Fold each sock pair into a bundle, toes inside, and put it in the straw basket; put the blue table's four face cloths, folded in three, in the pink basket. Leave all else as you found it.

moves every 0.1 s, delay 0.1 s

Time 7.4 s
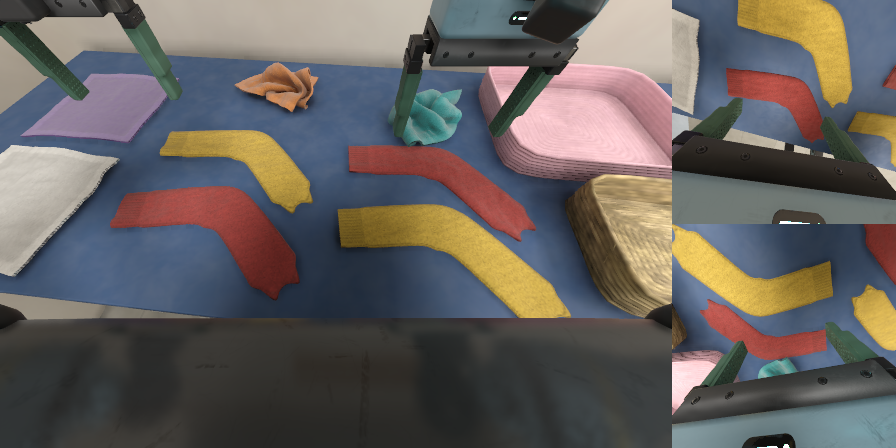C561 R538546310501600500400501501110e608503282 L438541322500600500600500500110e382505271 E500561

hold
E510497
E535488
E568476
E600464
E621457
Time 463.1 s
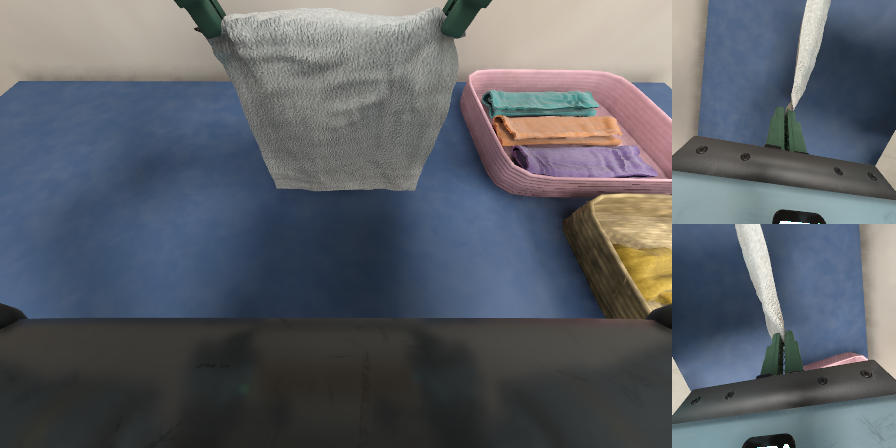C561 R532524320478594524503476597004e607511286 L475524320522594524503524403002e397507284 E500561

R500518511497500500500 L500518512497500500500
R500518514497499500500 L499517514497500500500
R500517516 L500516515498501501500
R500516516499500499500 L500516516499501501500
R500516515498500499500 L500516515499500501500e502506503
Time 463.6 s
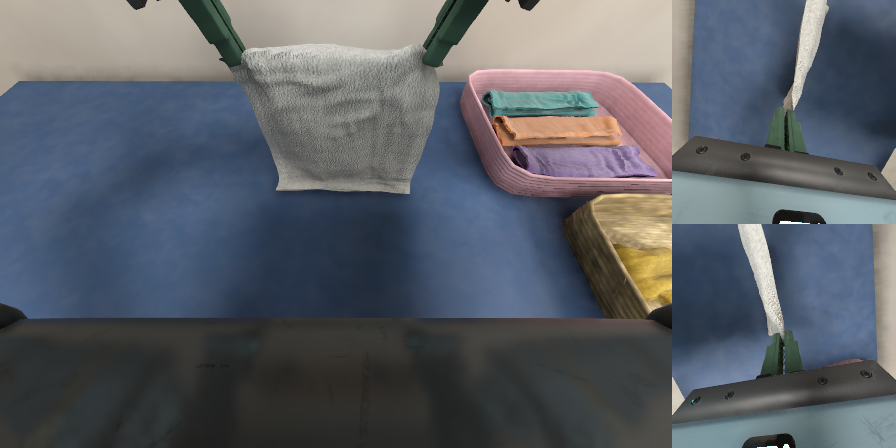C561 R531534327478596519502481598004e606517289 L475534327522596519502519402002e398513287 E500561

R500515515 L499516515e502506503
R500515515499500499500 L499515515499500501500e504506504
R501515515 L500515515e505507505
R501515516499500499500 L500515516499500501500e506505505
R500514516 L500515516499500501500
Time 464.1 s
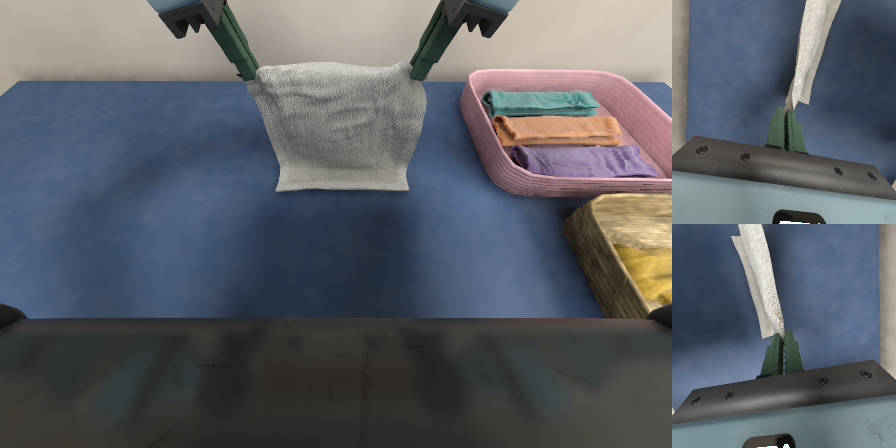C561 R532542335479596517502483599004e604521291 L475542335521596518502518402002e400517289 E500561

R500515516499501499500 L500515516499501501500
R500515516 L500514516499500501500
R500515516500500498500 L499514516499500501500
R500515516 L499515516499500501500
R500514516499500499500 L499515516
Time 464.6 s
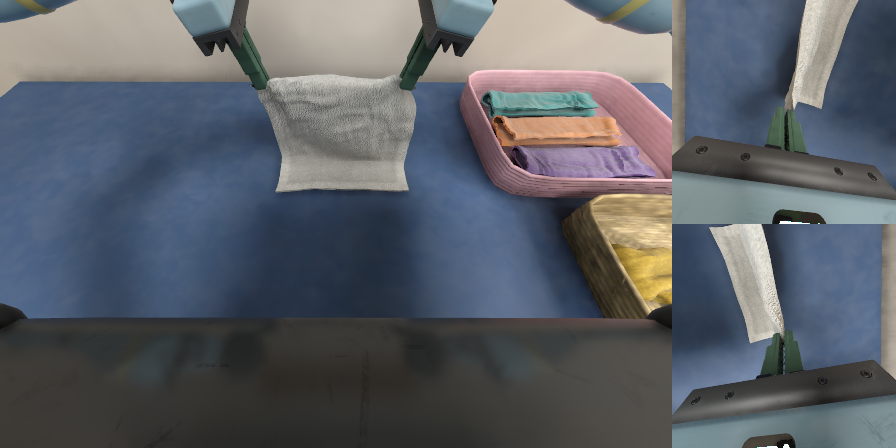C561 R531551344481597516501484599004e601524293 L475551344519597515502515401002e403520292 E500561

R500515516499500499500 L500515516500500501500
R500515516 L500515516500500502500
R501515517500500499500 L500514516
R501514517500500499500 L500514516499500501500
R500514516500500499500 L499515516499500501500
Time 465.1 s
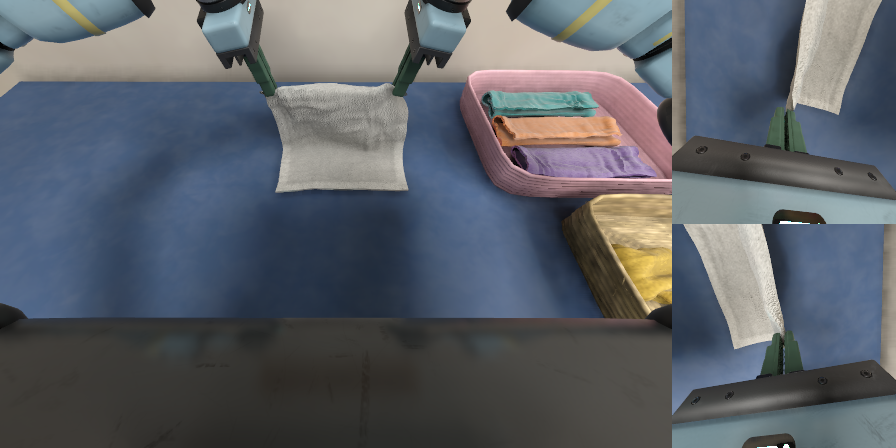C561 R532559353483597514501486599004e596527296 L475558353517597515502515401002e408524295 E500561

R500515516500500498500 L500515516
R500515516 L500514517500500501500
R500514516500501499500 L500514517500500502500
R500514517500501498500 L499514517
R500514517 L500514516501500502500
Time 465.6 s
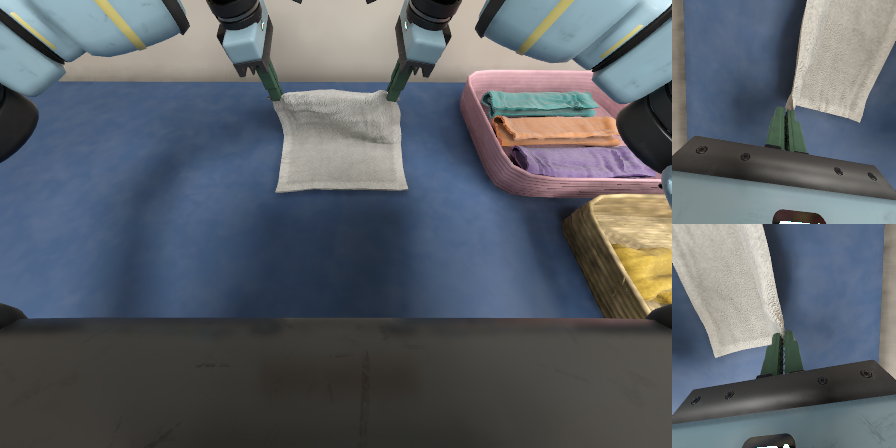C561 R532566361485598514501486599004e590530298 L475566362515598514501514401002e414527298 E500561

R500514516501500498500 L499515516501500502500e512502504
R500515517501500498500 L500515517501500503500
R500515517501500498500 L500513517
R500513516501500498500 L500512516501500502500
R500508510 L499509510
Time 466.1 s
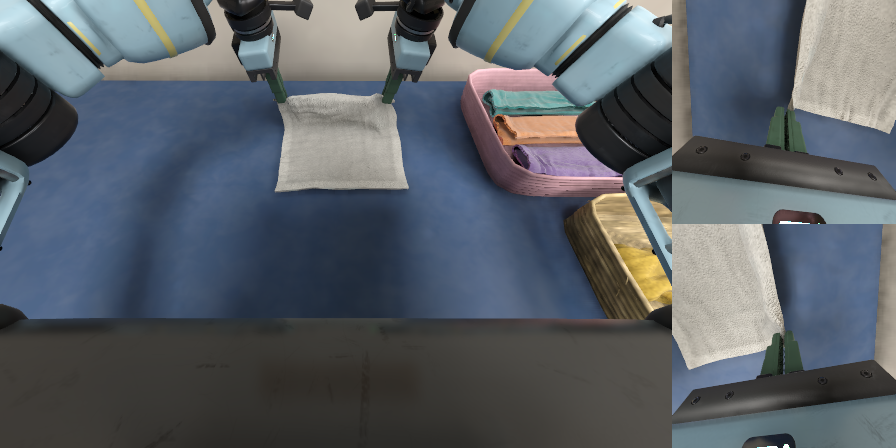C561 R532574370489598515501485599004e582532300 L475573370511598515501515401002e422529300 E500561

hold
hold
hold
R501505500503501498500 L501505499502500501500
R502509499506501498500 L502509497505500502500
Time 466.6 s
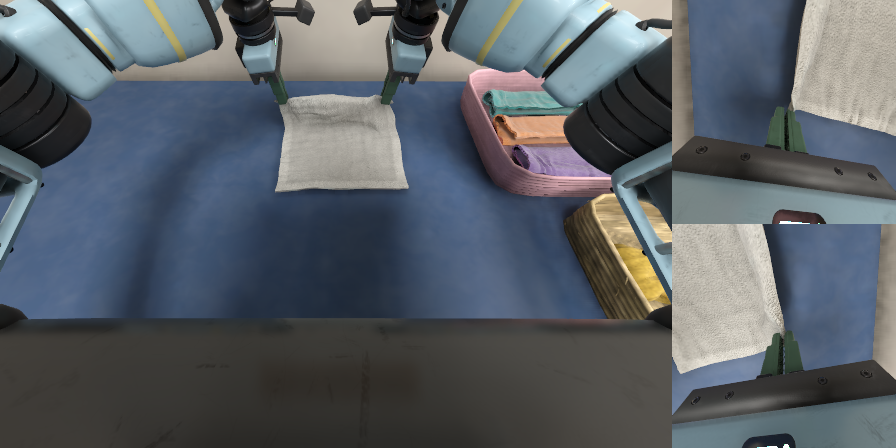C561 R531575372490598516501484599004e580532300 L475575372510598517501517401002e424530300 E500561

R502508495506500498500 L502508494506500502500
R502503492505500499500 L501503491505500501500
R501501490505501499500 L501501488505500501500
R502502488505501499500e519498494 L501501486505500501500
R502502488505500499500 L501502486505500501500
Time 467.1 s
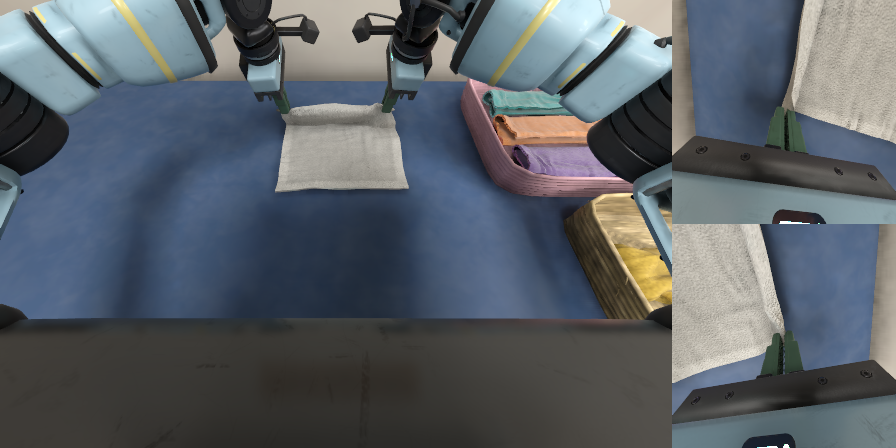C561 R532578368493596527501473596004e588535299 L476578368507596527501527404002e417531299 E500561

R502502489505500499500 L501502488504500501500
R501505489504500499500 L500504489504499501500
R501505489504500500500 L501505489505499501500
R501505489504501500500 L501506488505500501500
R501505490505501499500 L501506489505500501500
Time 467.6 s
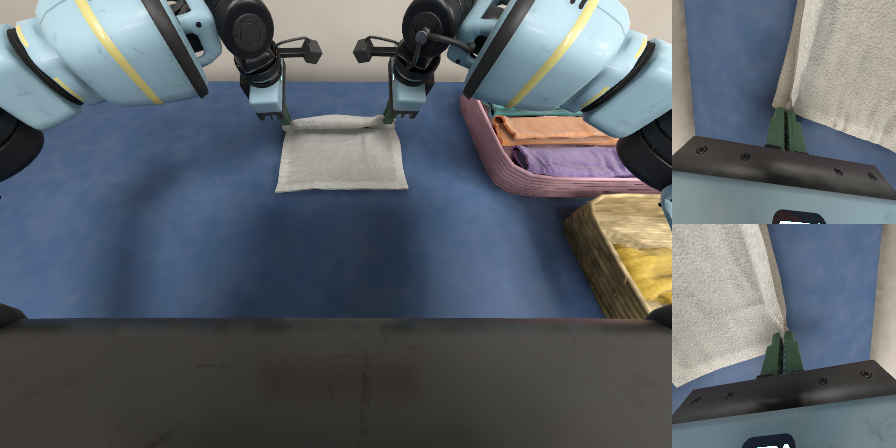C561 R533580362494594535501465594004e596535296 L476580361506593535501535406002e411532297 E500561

R501506491505500499500 L500506490504500501500e491499496
R501507491504500499500 L501507490504500501500
R501508491503500499500 L501507490504500501500
R501509491503500499500 L501509491503500501500
R501509492503501499500 L501510492503500500500
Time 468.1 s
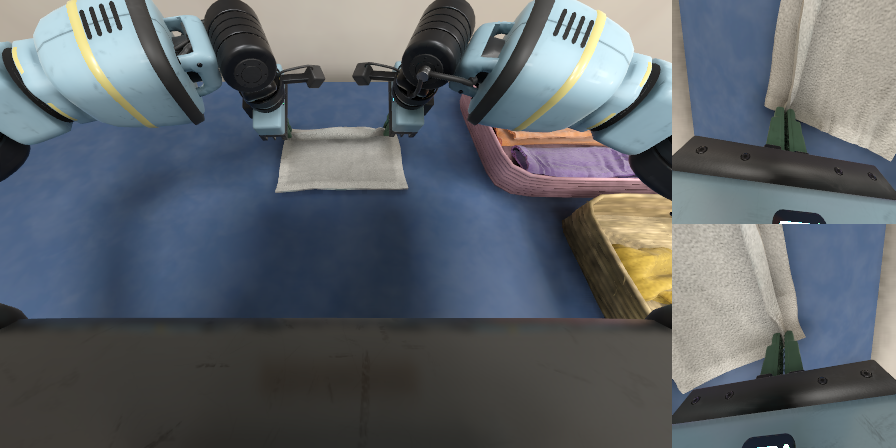C561 R533584357496591542501458591004e601537294 L477584356504591542501542409002e407533295 E500561

R501509493503501500500 L501510492503500500500
R500506496502500500500 L500506495503500501500
hold
hold
hold
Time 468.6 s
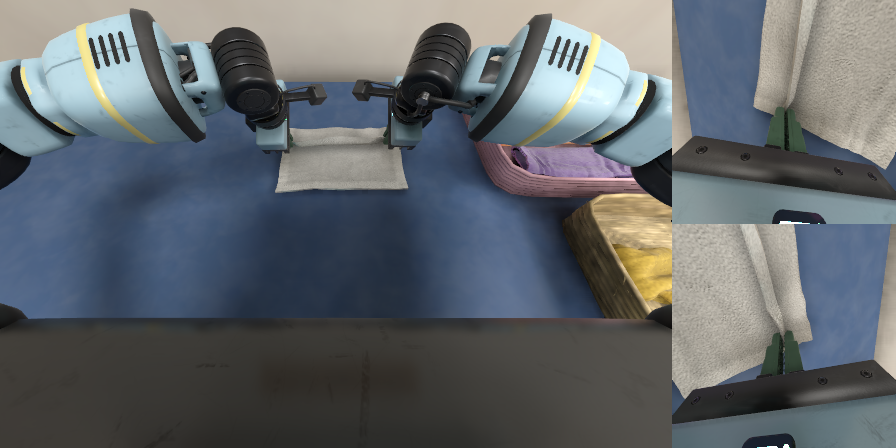C561 R534587355497589545501455589004e603539293 L477587353503589546500546411002e405535294 E500561

hold
R501500499499500500504 L500499500499500500510
R501499499498500500508 L499499499497500500500
R500499499498500500500 L499499499497500500500
R499500498497500500506 L500500498498500500505
R500500497497500500500 L501500498497500500500
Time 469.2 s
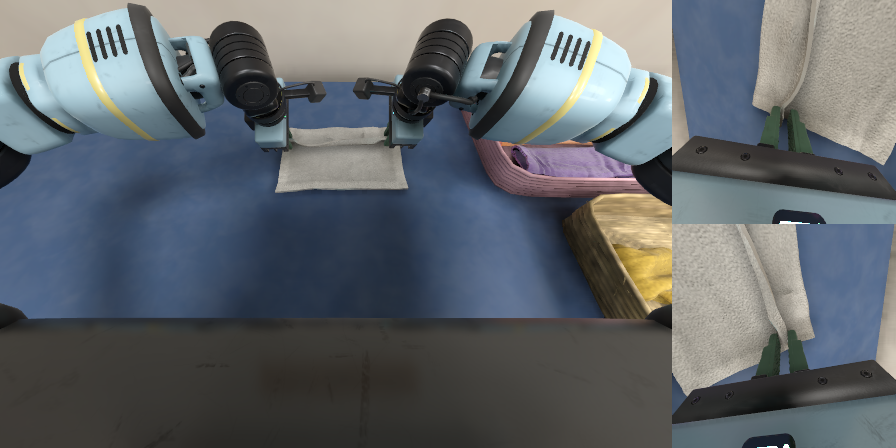C561 R534587355496590543501457590012e603539293 L477587353503590543500543410012e405535294 E500561

R500500497497500500500 L500500497497500500500
R500501497495500499500 L500501496495500500500
R500502495492500499500 L500502494492500501500
R500502492489500499500 L500502493489500501500
R500502491488500499500 L501502491488500501503
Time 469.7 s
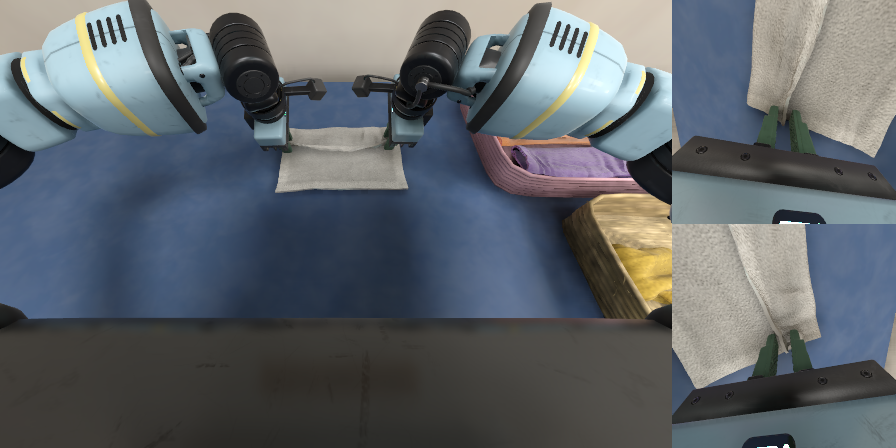C561 R534587353497594535501465594018e601539294 L477587351503594535500535406017e407535295 E500561

R500502490488500499500 L500503489488500501500
R500502488489500499500 L500502488489500501500
R500501488491500499500 L500501488491500501500e503497501
R500500488493500499500 L500500488493500501500e502496501
R500499487494500499500 L500499487494500501500
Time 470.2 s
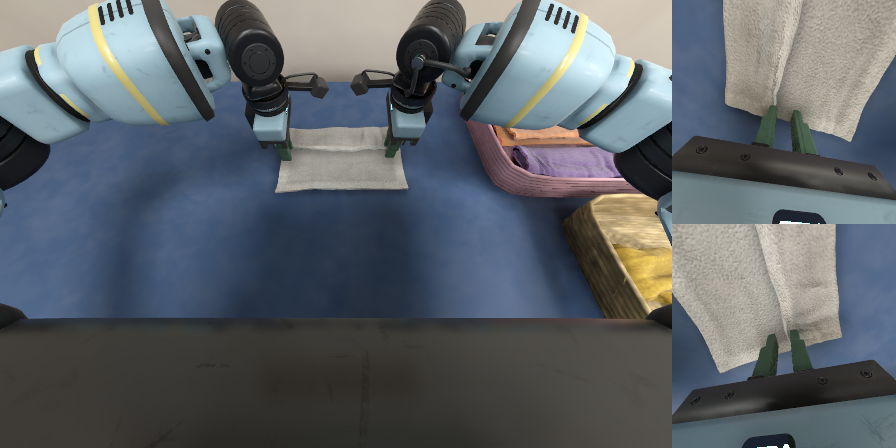C561 R534588347499599515500485599018e598538295 L477588345501599515500515401020e410534296 E500561

R500499487494500499500 L500499487494500501500
R500499492 L500498492
hold
hold
hold
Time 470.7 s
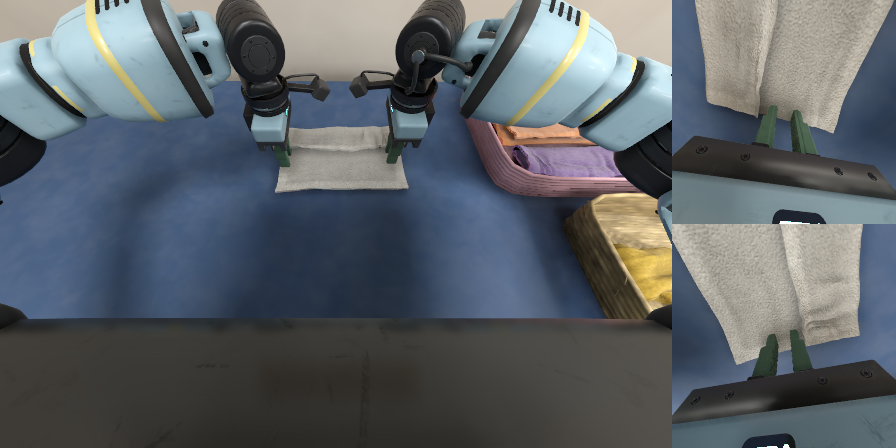C561 R534588342500600507500493600018e597538295 L477587340500600507500507400020e410533296 E500561

hold
R501493492499500500507 L500494492499500500505
R502487484498500500512 L500488484498500500510
R502486480498500500500 L500486480498500500500
R502490480498500500505 L500490480498500500505
R501495480498500500500 L500495480498500500500
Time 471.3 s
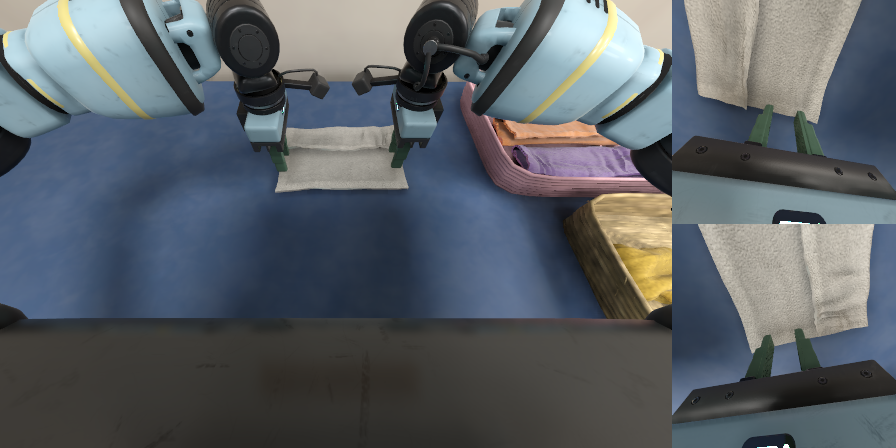C561 R534583336500600505500495600035e600536294 L477583334500600505500505400035e408532296 E500561

R501499479499500500505 L501499480498500500505
R501502478 L501501479
R502502479e509498495 L501502480500500500500e494498497
R501502487 L500502487
hold
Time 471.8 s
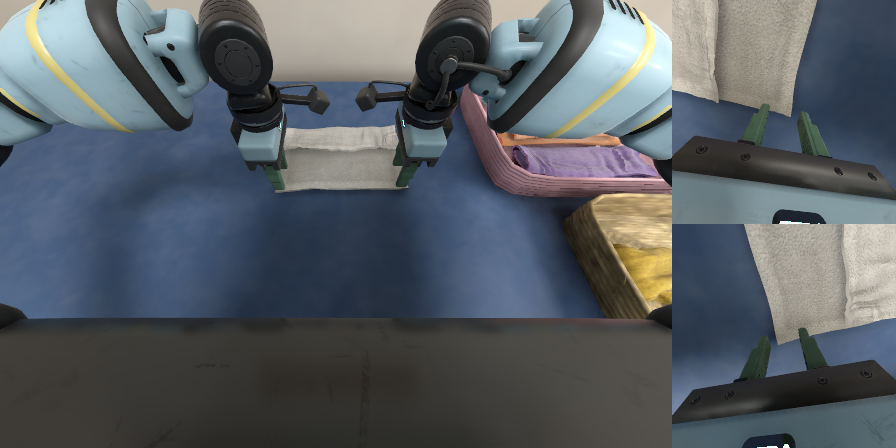C561 R535583325500600504500496600040e605537292 L477583323500600504500504400040e405532294 E500561

R500501500
hold
R500501500 L501501500
R500506499 L502506500
R501511498 L503511501
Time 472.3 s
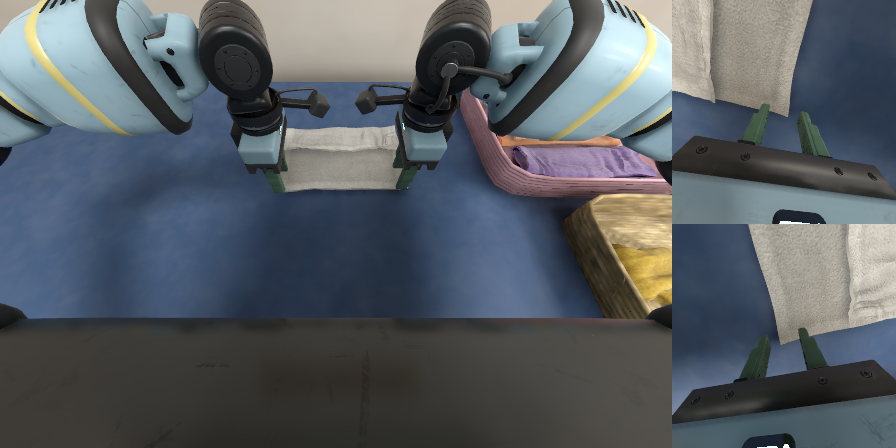C561 R535584324500600504500496600040e605536292 L477584323500600504500504400040e404532294 E500561

R501512498 L502512501
R500511499 L501511500
R500510500 L501510500
R500510500 L501510500
R500509500 L500509500
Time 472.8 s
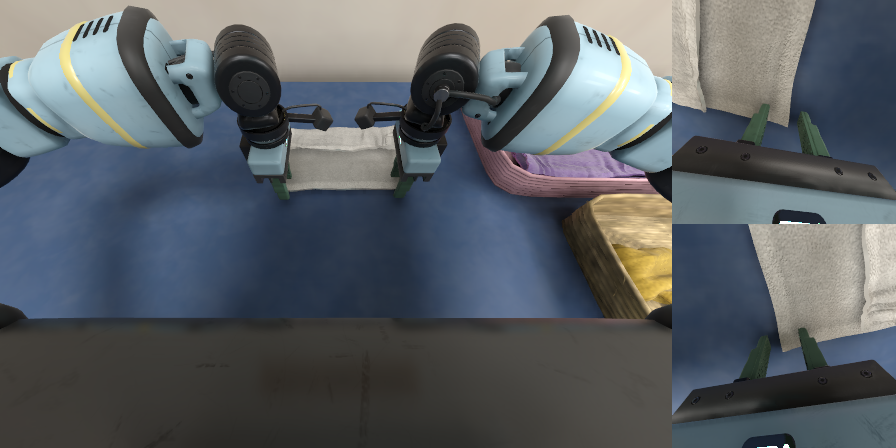C561 R535590324500600504500496600040e606539291 L478590323500600504500504400040e405535294 E500561

R500507500 L500507500
hold
L499503500
hold
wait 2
R500502500499500500494 L500502501499500500494
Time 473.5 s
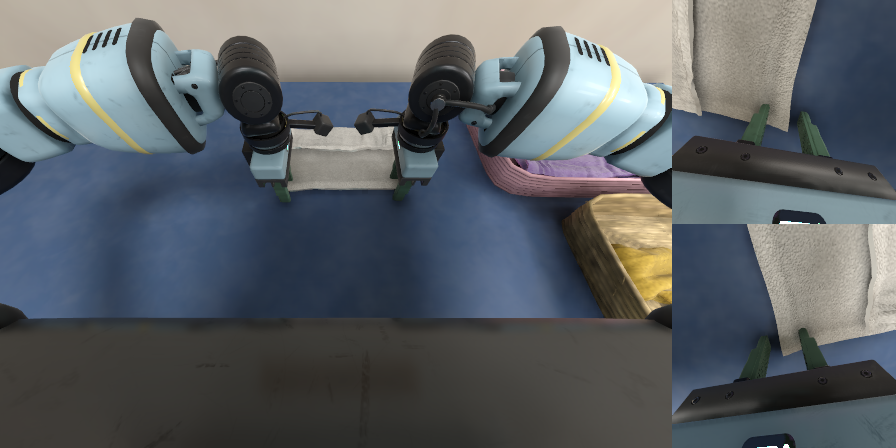C561 R535592324500600504500496600040e606541291 L478592323500600504500504400040e405536295 E500561

R500502501 L499502502
R500502502499500500493 L499502503499500500489
R500502503 L499502503
R500502503499500500492 L500503503500500501492
R500502504 L500503503
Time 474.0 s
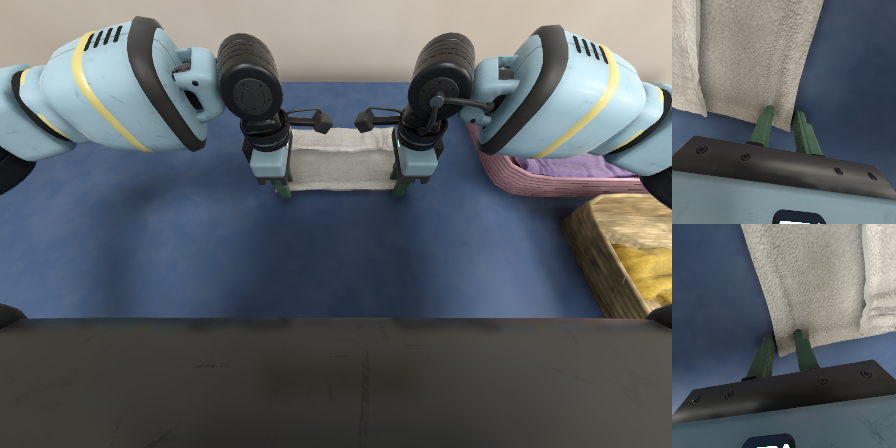C561 R535591325500600504500496600022e606541292 L478591324500600504500504400022e405536295 E500561

R500503503500500500496 L500503503499500500495
R500503504 L499503504
R500503504499500500493 L499503503499500500495
R500503504 L500503504
R501503503499500499497 L500503504500500501497
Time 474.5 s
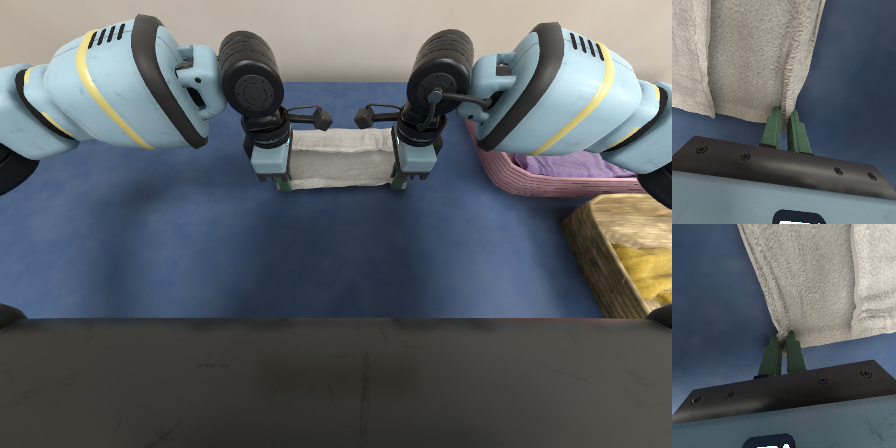C561 R535591327499600504500496600008e605541292 L478591326500600504500504400010e406536295 E500561

R501503504 L499503504
R501503504500500500500 L499503504
R500503504 L499503504
R500503504 L499503504
hold
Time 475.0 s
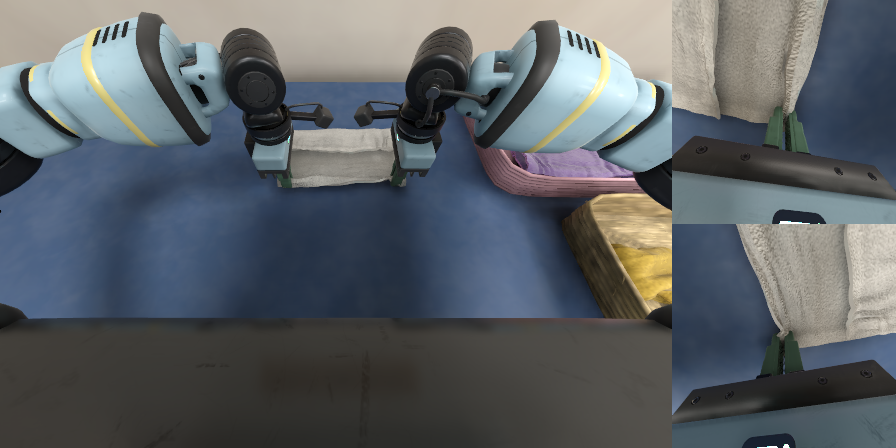C561 R535591328500600504500496600004e604541292 L478591328500600504500504400006e407536295 E500561

hold
R501503501
hold
R501502501 L500502501
R501497502499500499500 L500497502498500500500
R501492504498500500500 L499492504
R500488505497500500500 L499488505497500500500e502491501
R500487505497500500500 L500486504497500500500
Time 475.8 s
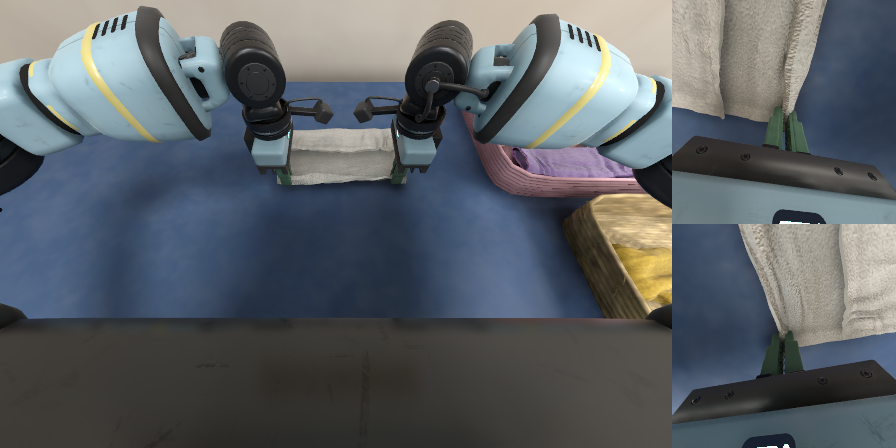C561 R535590329500600502500498600004e604540292 L478590328500600502500502400006e407536295 E500561

R500487506497500500500 L500487505497500500500
R500488506497500500500 L500488507498500500500
R500490507498500499500 L500490507497500500500
R500491507498500499500 L500491507497500500500
R501491508497500500500 L500491508497500501500
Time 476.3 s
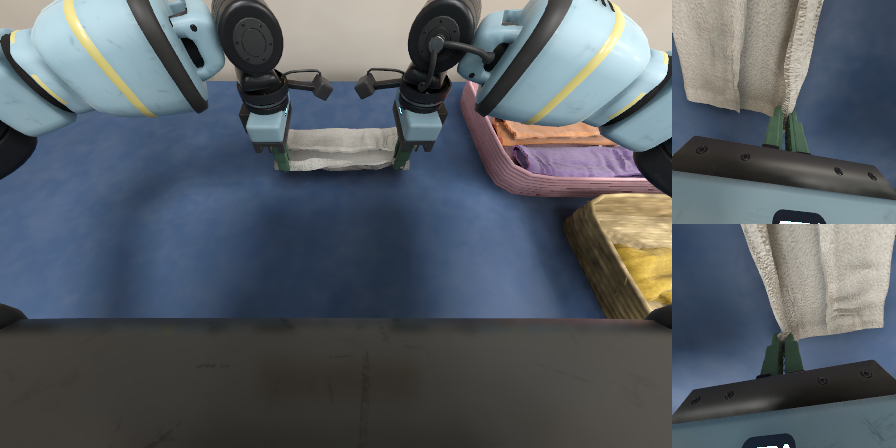C561 R535583332500600497500503600004e601537294 L478583331500600497500497400006e410532296 E500561

R501491509497500500500 L500490509497500500500
R500491511497500500500 L500491510497500500500
R500491512497500500500 L499492511498500500500
R500493511497500500500 L499493511498500500500
R501495511497500499500 L500494511497500500500
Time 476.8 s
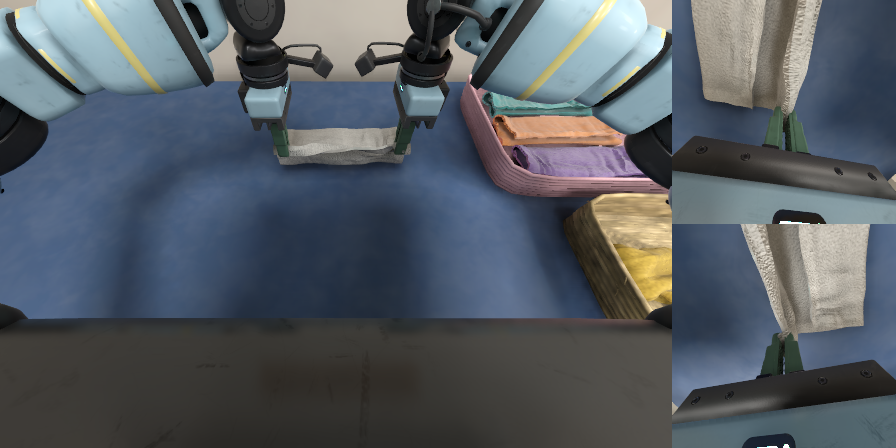C561 R535578337499600491500509600004e596534296 L478578336500600491500491400006e414530298 E500561

R501497512498500499500 L500497512
R500499512498500500500 L499499512498500501500
R500501512 L499501512
R500502513499500500500 L500502513499500500500
R501502514 L500503513499500500500
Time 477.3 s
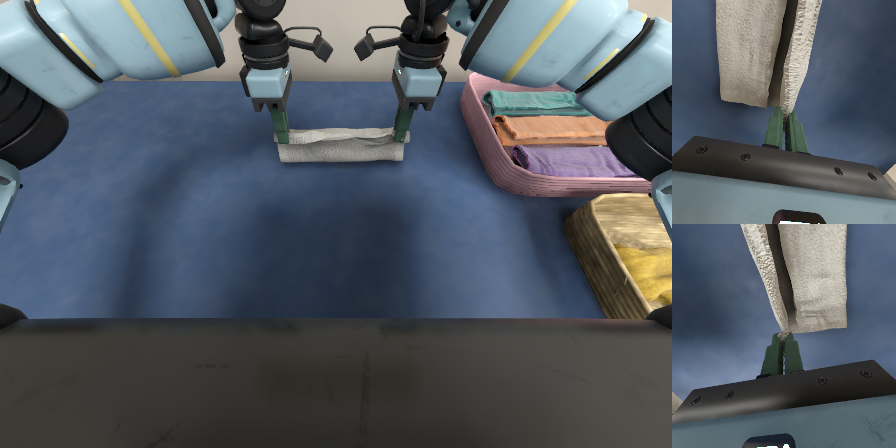C561 R535576343499599487500513599004e590533298 L478576343500599487500487401006e420529299 E500561

R500502514499500499500 L499503514499500500500
R500503514 L500503513499500500500
R500504513499500500500 L500503513
R500504512 L500504512499500501500
R500504512499500500500 L499504512e514499502
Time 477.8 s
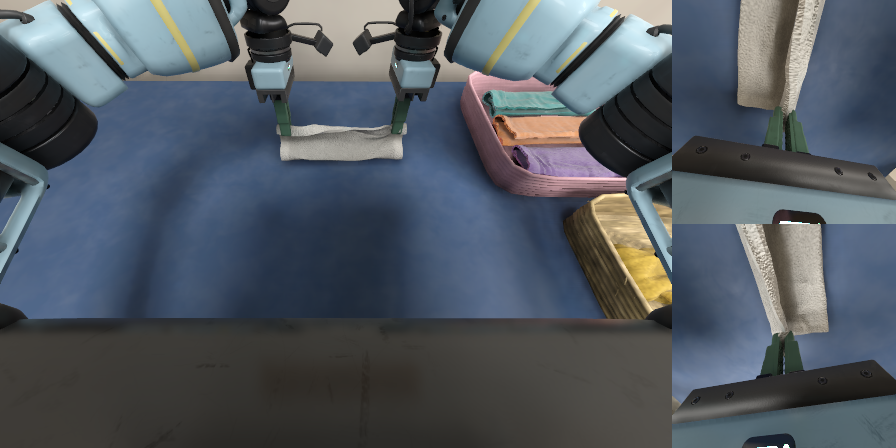C561 R535578351500599485500515599004e583533300 L478578350500599485500485401006e426530301 E500561

R500505512 L500505512500500500500e512497501
R501506512501500499500 L500505512e510499500
R501507511 L499507511501500500500
R501508511502500500500 L500508511502500500500
R500509511 L500508511
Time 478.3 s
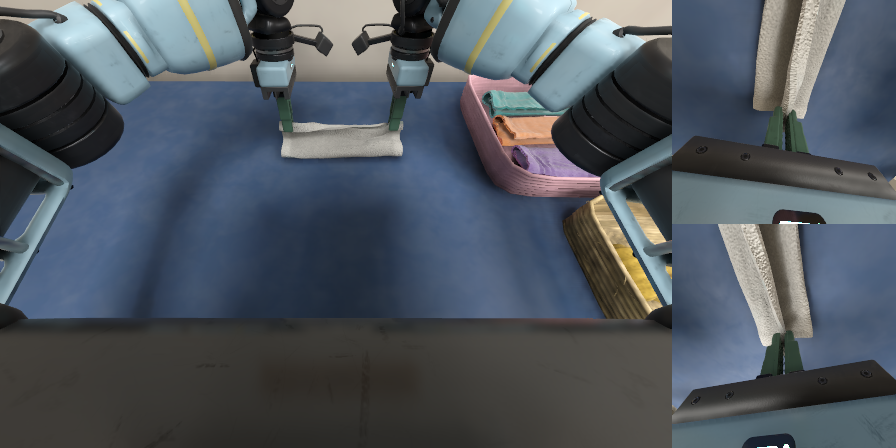C561 R535581357500599485501515599004e577533301 L478581356500599485500485401006e433531302 E500561

R500509511 L499509510
R500510510501500500500 L499510509502500501500
R500510509 L499510509
R500507506501500499500 L500507506
hold
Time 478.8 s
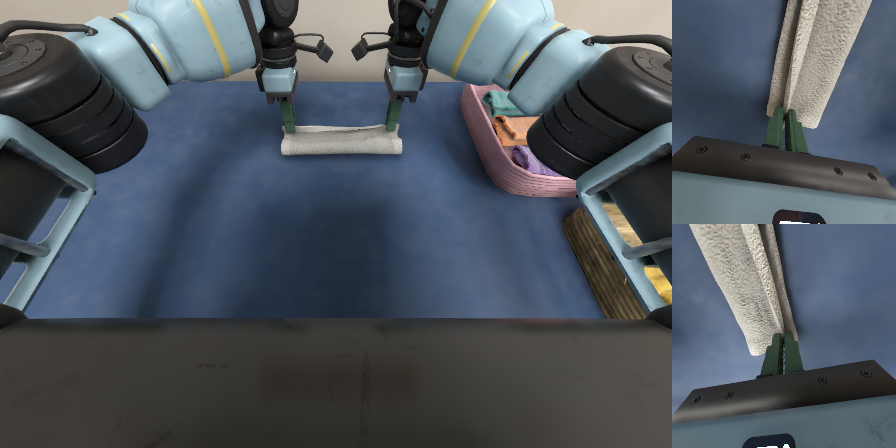C561 R535586363499599487500513599004e571535301 L478586361500599488500488401006e438533302 E500561

R501500500
hold
R501500500500500500504 L500499500500500500506
R500499500501500500500 L500499500501500500500
R500499500502500500506 L500499501502500500506
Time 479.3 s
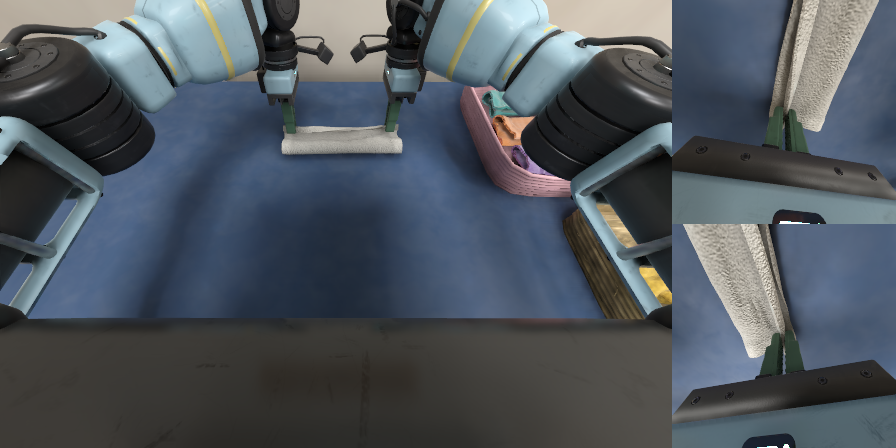C561 R535586363500599488500512599007e570535301 L478586362500599488500488401007e439533302 E500561

R500499501502500500500 L500499501502500500500
R500499502502500500507 L500499501502500500507
R499499502503499500500 L501499501503500500500
R499499502503500500500 L501500502503500500500
R500500504504500500500 L500501504504500500500
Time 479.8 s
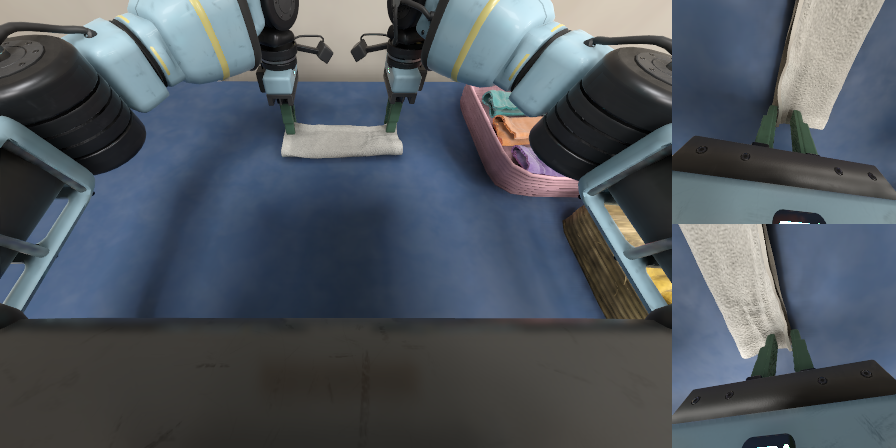C561 R535586364500600492500508600020e573535301 L478586362500600492500492400020e436533302 E500561

R500501507506500500500 L499501507506500500500
R500502510507500500500 L500501510507500500500
R500501511507500500500 L500501512507500500500
R500500512507500500500 L500500512507500500500
R500498512507500500500 L500498512507500500500
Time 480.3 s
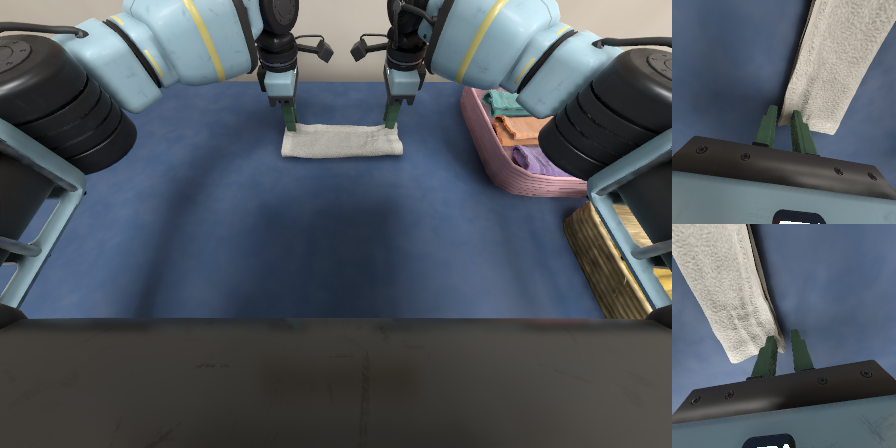C561 R535586368500600502500498600020e575535301 L478586367500600503500503400020e434533302 E500561

R500496513507500501500 L500496513507500500500
R500495512507500501500 L500496512506500500500
R500497508 L500498508504500500500
L500499503
hold
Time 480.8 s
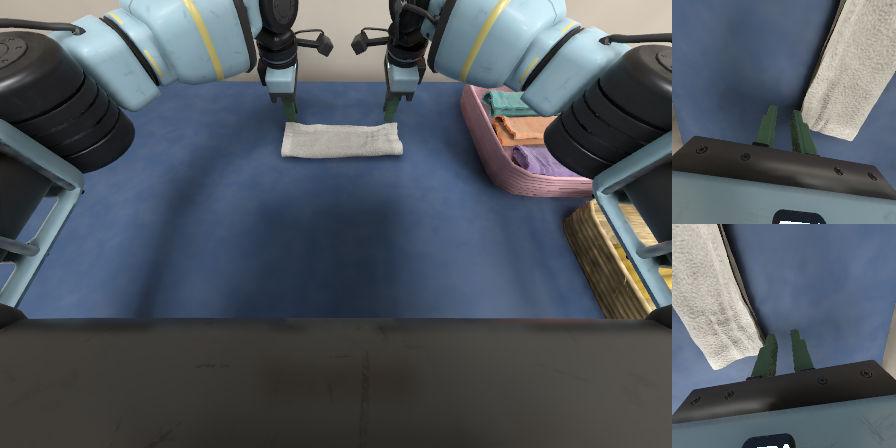C561 R535585374500599514500486599020e576535301 L478585373500599514500514401020e434532302 E500561

hold
R501495498500507501503 L500495498499493498503
R501490497499514503506 L499490497499486497506
R501487496498517504500 L499487496499483496500
R501488496498518504503 L499488496499482496504e494492499
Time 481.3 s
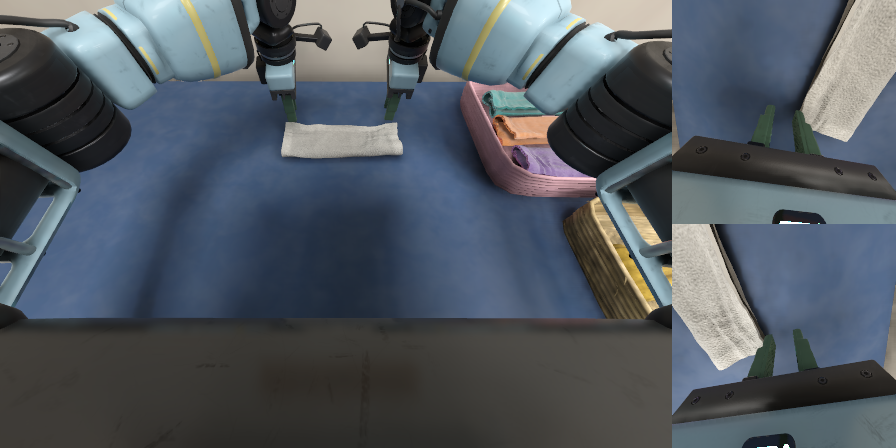C561 R536583373499599513510487599026e577534301 L478583372501599513510513401026e433531302 E500561

R501489496498518503500 L499489496498482496500e496491499
R501491495499517503504 L499490496498483497503
R500493495499517504500 L499493495498483497500
R501494495498517504500 L499494495499483496500
R501496495498517503500 L499496495498483496500
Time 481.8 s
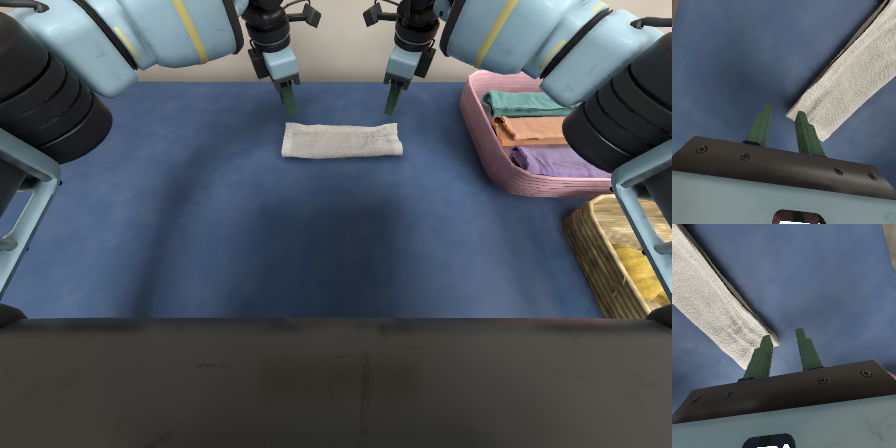C561 R536578371496599512543491590033e579532300 L477578370503599511542509410033e430529301 E500561

R500498495498517503504 L499498495498483497504
R500500494497517503500 L500500495497483498500
R501500494496517503500 L499500495497483498500
R501500494496517503500 L499501494496483497500
R501501493496517502504 L499501493496483497504
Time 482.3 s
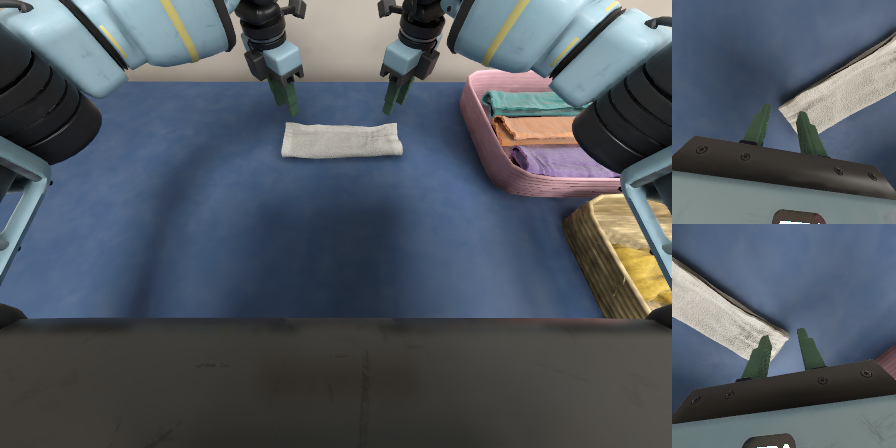C561 R536576368494599508569498572037e582532300 L477576367505599509569503428037e427529301 E500561

R500501493497517502500 L500501493497483498500e495497499
R500501493497517502500 L500501493497483498500
R501501493496517503500 L499500493496483497500
R501502493496517503503 L499502492496483497503
R501502493497517502500 L499502493497483498500
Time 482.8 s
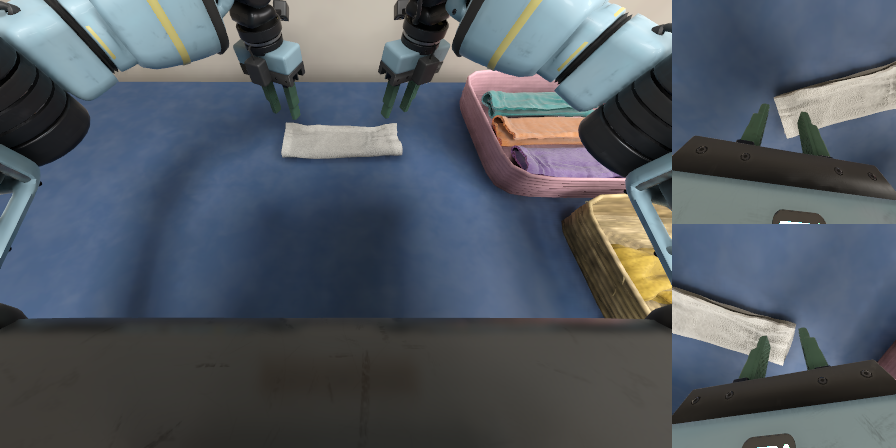C561 R536577364492600504589506546041e584533300 L477577363508600504588495454041e424529300 E500561

R500502492497516502500 L500502492497483498500
R501503492496517503500 L500503492496483497500
R500504492496517503504 L500504492496483497504
R500504492496517502500 L500504492497483498500
R500504492497516502500e509499498 L500504492497485498500
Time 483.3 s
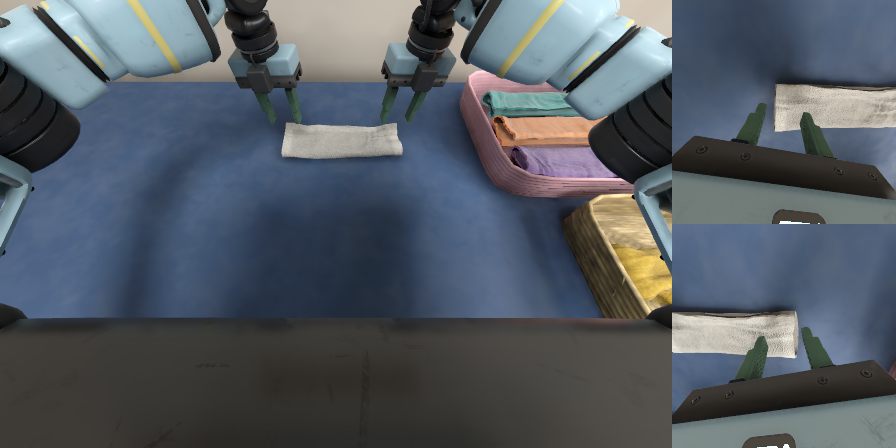C561 R537579360488599501598512515048e589535298 L476579359512599501598488485048e420531300 E500561

R500502495498510502500e507499498 L500503495498491499500
L500501498499496499500
R500500500
hold
hold
